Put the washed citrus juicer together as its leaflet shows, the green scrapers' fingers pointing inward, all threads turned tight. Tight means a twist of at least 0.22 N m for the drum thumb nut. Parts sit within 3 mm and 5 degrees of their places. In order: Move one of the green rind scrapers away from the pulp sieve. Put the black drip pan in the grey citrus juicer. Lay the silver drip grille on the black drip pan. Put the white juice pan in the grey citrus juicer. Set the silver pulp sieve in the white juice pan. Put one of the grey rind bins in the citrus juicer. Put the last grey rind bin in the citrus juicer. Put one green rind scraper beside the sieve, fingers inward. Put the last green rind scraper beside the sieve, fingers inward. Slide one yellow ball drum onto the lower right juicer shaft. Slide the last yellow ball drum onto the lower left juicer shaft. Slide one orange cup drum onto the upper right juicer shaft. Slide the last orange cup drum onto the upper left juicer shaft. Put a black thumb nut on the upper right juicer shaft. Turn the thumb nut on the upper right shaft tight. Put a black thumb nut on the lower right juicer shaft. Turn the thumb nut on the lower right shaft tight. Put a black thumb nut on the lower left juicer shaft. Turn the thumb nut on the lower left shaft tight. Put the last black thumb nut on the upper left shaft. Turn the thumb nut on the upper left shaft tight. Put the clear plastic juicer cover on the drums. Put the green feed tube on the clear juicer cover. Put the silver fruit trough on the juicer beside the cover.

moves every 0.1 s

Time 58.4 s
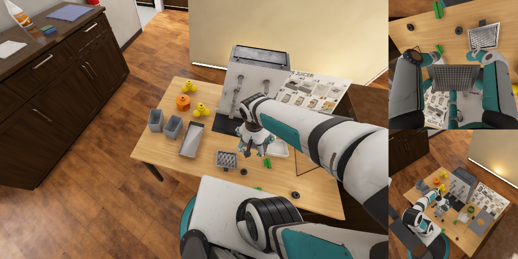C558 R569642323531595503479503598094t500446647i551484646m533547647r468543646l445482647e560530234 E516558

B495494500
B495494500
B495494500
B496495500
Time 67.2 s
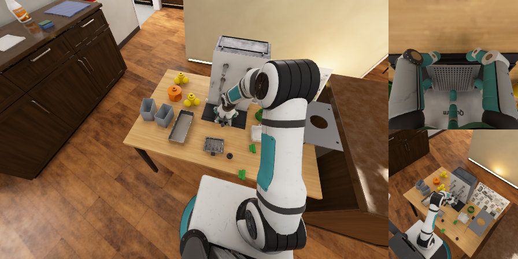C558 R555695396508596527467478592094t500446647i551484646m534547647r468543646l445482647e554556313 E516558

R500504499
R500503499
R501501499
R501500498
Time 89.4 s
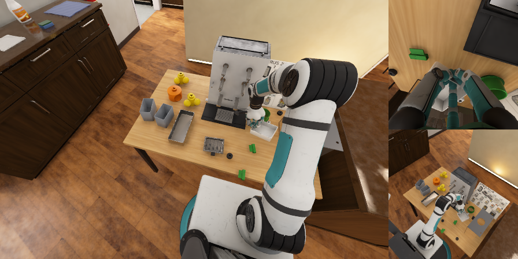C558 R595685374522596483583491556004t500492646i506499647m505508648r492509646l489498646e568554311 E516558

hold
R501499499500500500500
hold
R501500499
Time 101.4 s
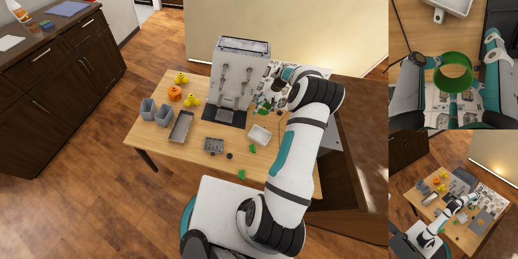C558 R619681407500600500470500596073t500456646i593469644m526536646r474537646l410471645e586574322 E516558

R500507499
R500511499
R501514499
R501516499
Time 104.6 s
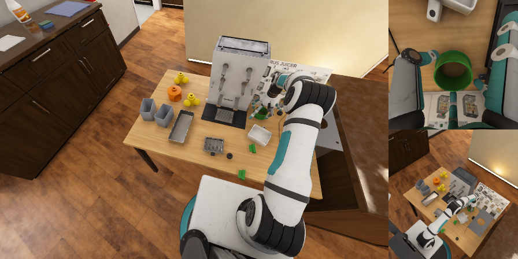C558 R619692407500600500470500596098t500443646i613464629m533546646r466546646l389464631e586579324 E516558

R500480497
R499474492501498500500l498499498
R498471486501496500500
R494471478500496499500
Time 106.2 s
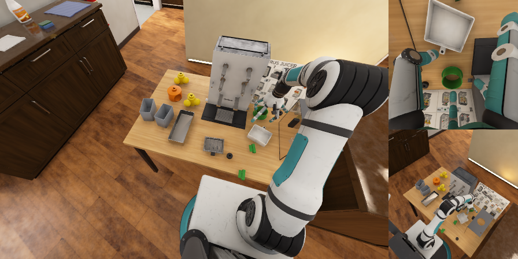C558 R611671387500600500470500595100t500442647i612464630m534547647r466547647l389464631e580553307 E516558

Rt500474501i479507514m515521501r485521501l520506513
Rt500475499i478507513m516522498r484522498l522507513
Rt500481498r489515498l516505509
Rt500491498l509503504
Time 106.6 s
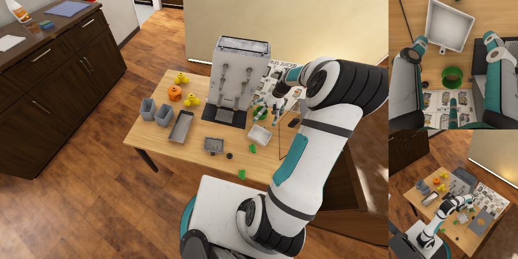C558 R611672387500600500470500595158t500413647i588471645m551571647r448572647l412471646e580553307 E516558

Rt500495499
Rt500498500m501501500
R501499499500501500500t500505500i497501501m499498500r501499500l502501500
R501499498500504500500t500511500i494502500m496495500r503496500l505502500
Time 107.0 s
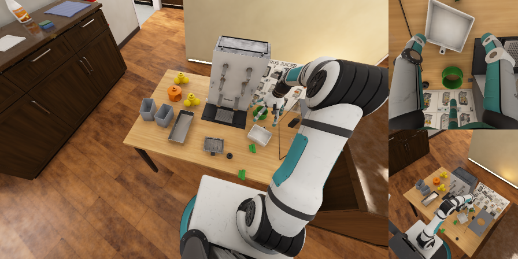C558 R611671387500600500471500596158t500411647i586472646m552572646r447572647l415472647e580553307 E516558

R501500498499507500500t500511500i491503500m494492500r505493500l507503500
R502502497499512501500t500509500i490503500m494492500r506492500l509503500
R503503497499517501500t500507500i490503500m494492500r506492500l510503500
R504503496498520500500t500505500i490503500m494491500r506492500l510503500
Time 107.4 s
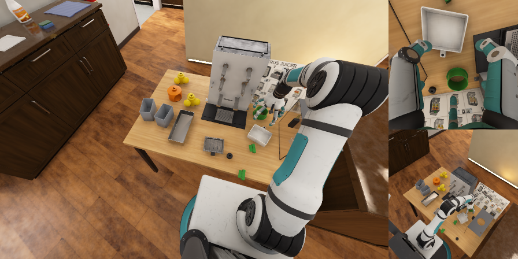C558 R612673386499600498493502600135t500425647i573476647m544561647r455562647l427476647e580554307 E516558

R503503496497522500500t500504500i489503500m493491500r506491500l510503500
R503504496498524500500t500504500i489504500m493491500r506491500l511503500
R503504496498524500500t500506500i489504500m493491500r506491500l511504500
R503504496497524500500t500507500i489504500m493490500r506491500l511504500
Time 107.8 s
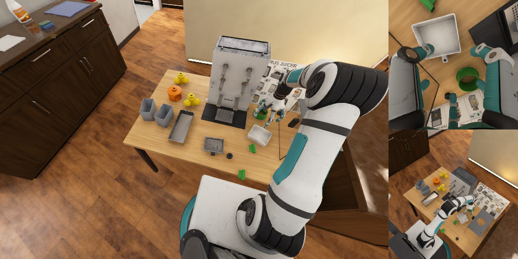C558 R613675384498600494529506596114t500431647i560481647m536550647r462552647l440480647e582556308 E516558

R504504496497524500500t500508500i489504500m493490500r507491500l511504500
R504504496498524500500t500508500i489503500m493490500r507491500l511503500
R503503496498524500500t500508500i489503500m493490500r507491500l511503500
R503503496497523499500t500509500i489504500m493490500r507491500l511504500
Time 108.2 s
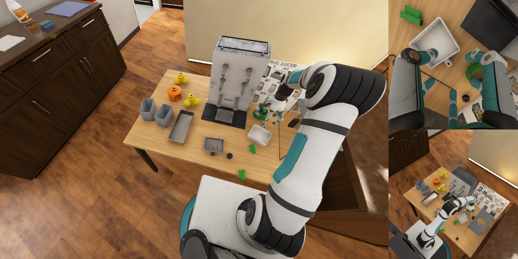C558 R614677383496600492558509581092t500440647i549484647m529540647r469542647l451484647e583558310 E516558

R503503497497523499500t500509500i489504500m493490500r507491500l511504500
R502503497497524499500t500510500i488504500m494491500r507490500l512504500
R502504497497524499500t500510500i495501500m497496500r504494500l505502500
R503504497497524499500t500511500i495501500m498497500r503495500l505502500
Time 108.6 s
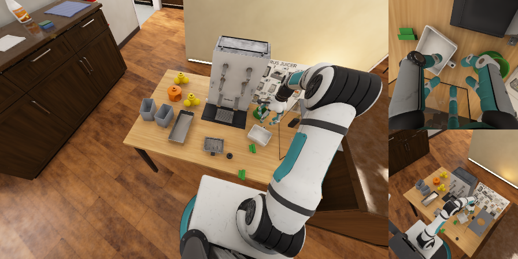C558 R615679382494599488586511549066t500453647i536488647m522530647r477532647l463488647e585560311 E516558

R503503497497524499500t500511500i497501500r503496500l504501500
R503502497497523498500t500507500
R502503497497523498500t500506500
R502503497496524498500t500504498i495502498m497495498r503495498l505502498
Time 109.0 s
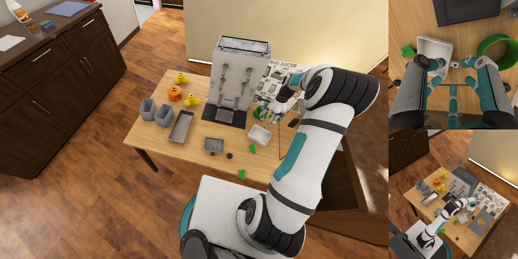C558 R616680381492599486598510514055t500463647i534489647m521529647r479528647l467489647e586561312 E516558

R502503497496524498500t500503500i499500500m500499500r500500499l500500499
R502503498497523498500t500501500l499500500
R502503498497523498500i502499501m501502501
R502503498496524498500
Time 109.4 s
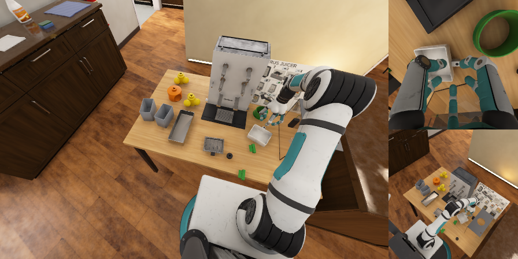C558 R617682380489598484597507477053t500465647i533489647m520528647r479528646l467489646e588563313 E516558

R502503498496524498500i501500500
R502504498496523498500
R502504498496523498500
R502505498495523497500
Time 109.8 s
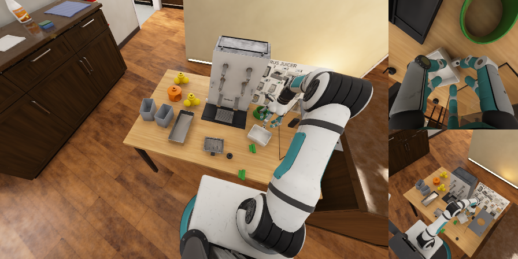C558 R618684380486597482582501443054t500465647i533489647m520528647r479528646l467489646e589566314 E516558

R503505498495523497500
R503505499496521497500
R502504498497518498500
R501503498497513498500
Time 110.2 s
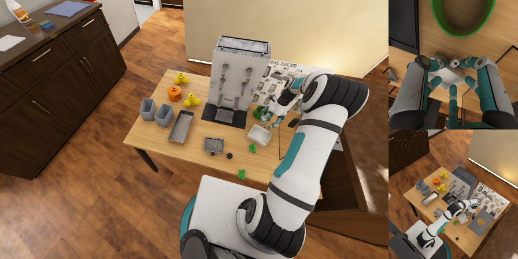C558 R619687379484597480562494421054t500465647i533489647m520528647r479528646l467489646e591569316 E516558

R501502499498509499500
R501501500499505499500
hold
hold
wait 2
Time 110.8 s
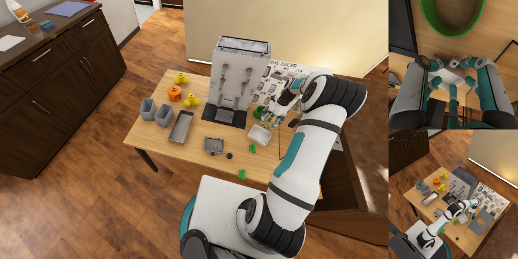C558 R619687379484597479557492418054t500465647i533489647m520528647r479528646l467489646e591570316 E516558

hold
R499504498
R498509497
R497515496
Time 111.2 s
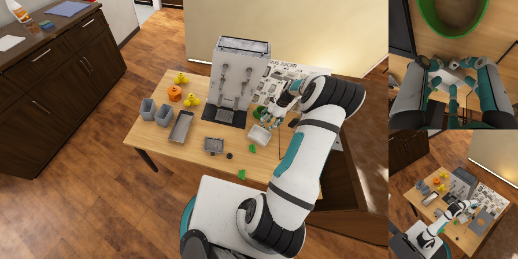C558 R618690379484597479557492418054t500465647i533489647m520528647r479528646l467489646e591570317 E516558

R496518496
R496518496
R497516495501500501500
R498512496
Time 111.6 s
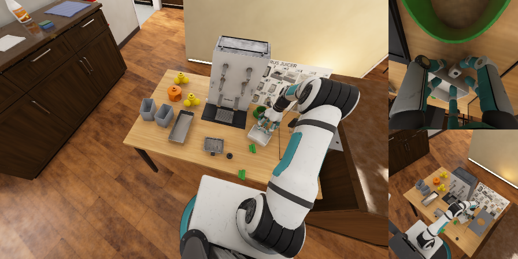C558 R617698377483596480557492418054t500465647i533489647m520528647r479528646l467489646e592573318 E516558

R499506498
R500502499
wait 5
R500500499
hold
hold
Rt500502500i500500501m499498500l501500500
Rt500506500i496502500m497496500r503497500l505501500
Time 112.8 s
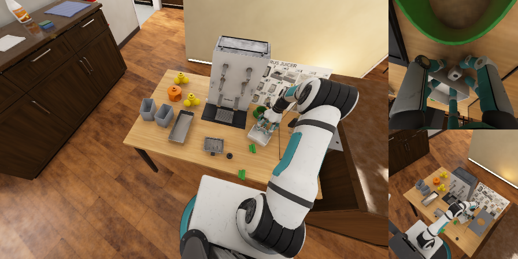C558 R617700377483597480557493418053t500465647i533489646m520528647r479528646l467489646e592574319 E516558

Rt500509500i493503500m495493500r505494500l508502500
Rt500511500i490503500m494491500r506491500l510503500
Rt500506500i489503500m494491500r506491500l511504500
Rt500506500i495501500m496495500r503496500l505502500
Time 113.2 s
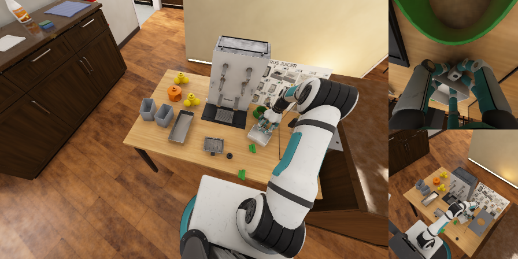C558 R617700377483597480557493418036t500475647i526492647m515521647r484522646l475492647e592574319 E516558

Rt500503499i496501498m498498498r502498499l504501498
Rt500509496i487504493m493491494r507490494l513504493
Rt500513492i478507487m489485488r513483488l521506487
Rt500513492i476508486m489484488r514481487l523507486
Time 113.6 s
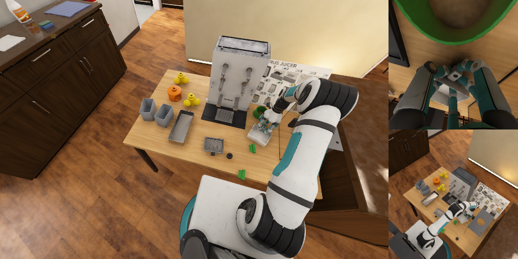C558 R617700377483597480557493418022t500483644i525492647m510514644r486518646l478493646e592574319 E516558

Rt500512492i474509484m489485488r515482486l524507485
Rt500513492i471510482m488484487r515481486l525507485
Rt500514491i469510480m487482485r516480484l526507483
R500497499i469510479r517480484l527507483
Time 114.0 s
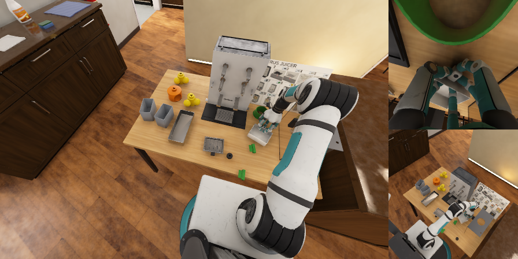C558 R617700377483597480557493418020t500484643i524492646m509513643r486517644l479494645e592574319 E516558

R500494499t500514491
R500490499
R500486499
R500484499
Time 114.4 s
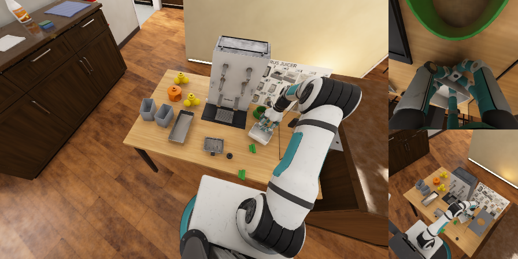C558 R617696377483597480557493418020t500484643i524492646m509513643r486517644l479494645e591572318 E516558

R500484499
R500485499i468511479m487481485r518481484l527506483
R500488499
hold
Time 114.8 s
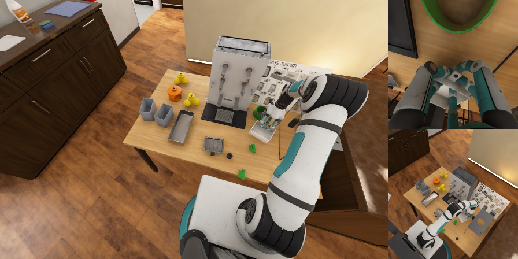C558 R617690377483597480557493418020t500484643i524492646m509513643r486517644l479494645e591569316 E516558

R500497500
hold
R500499499
R500499498500499500500
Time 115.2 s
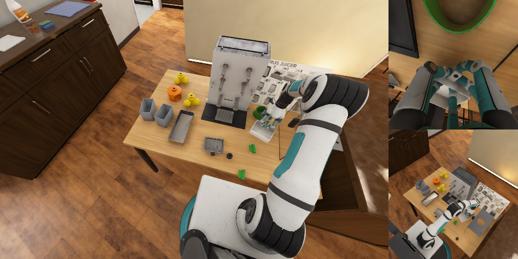C558 R617690377483597480557493418020t500484643i524492646m509513643r486517644l479494645e591569316 E516558

R497497498500495500500
R493495497501491500500m488481485r519482485l527505484
R488494496502485501500
R485493494502480502500
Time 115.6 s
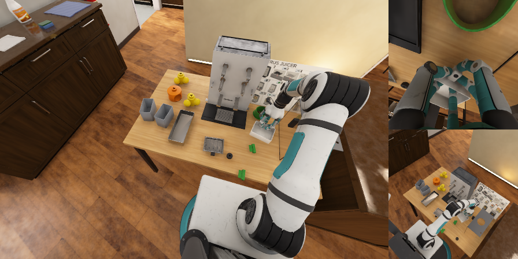C558 R614689376485597480565494424019t500484643i524492646m510513643r487517644l479494645e588566315 E516558

R482491494502476502500
R480490493502474502500
R479490492503472502500
R480490492503472502500r518483485l526504484
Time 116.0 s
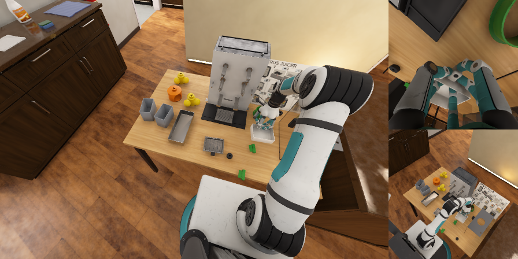C558 R605685373492597479591499459019t500484643i524492646m510513643r487517644l479494645e582560312 E516558

R479490493502472502500
R479490493502472502500
R478490493502472502500
R477489494503472502500
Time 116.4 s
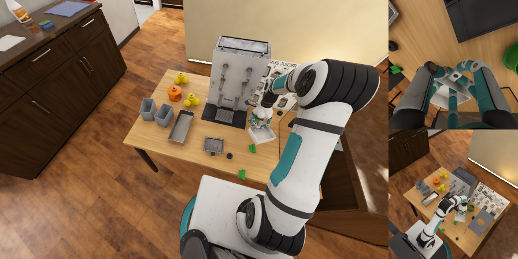C558 R597681371497598480600502496019t500484643i524492646m510513643r487517644l479494645e575553308 E516558

R476489494503472503500
R476488494502472503500
R475488494502472502500i468511478l526503484
R473488494503472503500
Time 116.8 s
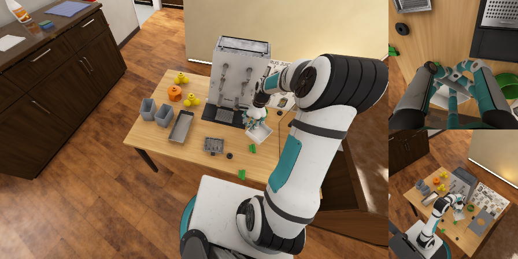C558 R586677369502599484592505539019t500484643i524492646m510513643r487517644l479494645e568547303 E516558

R473488494503472503500
R473488494503472502500
R473488494502472502500
R474488494502472502500
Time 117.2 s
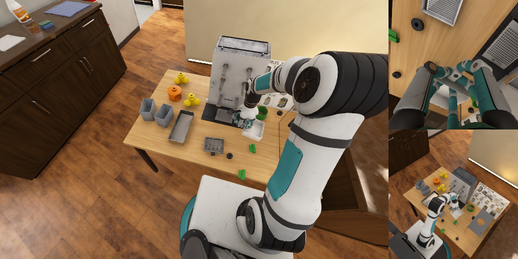C558 R572671366505599491562505579019t500484643i524492646m510513643r487517644l479494645e562542296 E516558

R475489495502472502500
R476489495503472502500r518484486l526502485
R477490496503471502500
R479490497503471501500
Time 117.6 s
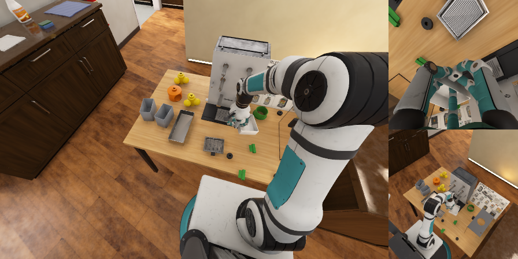C558 R561667365505600497521502598019t500484643i525492646m510513643r487517644l479494645e558538289 E516558

R481492498503472500500
R482492500503472499500
R484494501503472499500
R487494502503472499500i467511477
